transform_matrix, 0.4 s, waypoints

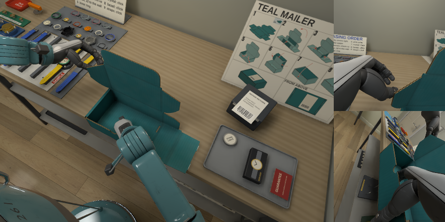R 398 -43 15, 10 -6 -99, 53 85 0, 96, tips 15 -12 123, 21 106 124, 4 107 125. L 530 151 145, 21 -71 -67, -96 -28 0, 17, tips 15 -31 124, 21 -63 126, 4 -63 126. Base. Camera 208 -257 652, 47 21 -86, 47 -88 4
right matrix: -0.844 0.526 0.103 0.398 0.522 0.850 -0.063 -0.043 -0.121 0.000 -0.993 0.015; gripper: 0.096; thumb: 0.015 -0.012 0.123; index: 0.021 0.106 0.124; middle: 0.004 0.107 0.125
left matrix: 0.194 -0.959 0.208 0.530 -0.647 -0.285 -0.708 0.151 0.738 0.002 -0.675 0.145; gripper: 0.017; thumb: 0.015 -0.031 0.124; index: 0.021 -0.063 0.126; middle: 0.004 -0.063 0.126
base: 0.000 0.000 0.000

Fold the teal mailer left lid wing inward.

right matrix: -0.850 0.524 0.054 0.396 0.515 0.849 -0.117 -0.048 -0.107 -0.072 -0.992 0.001; thumb: 0.016 -0.012 0.123; middle: 0.005 0.104 0.126
left matrix: 0.350 -0.855 0.383 0.488 -0.572 -0.519 -0.635 0.130 0.742 0.003 -0.671 0.143; gripper: 0.018; thumb: 0.015 -0.030 0.124; index: 0.021 -0.064 0.126
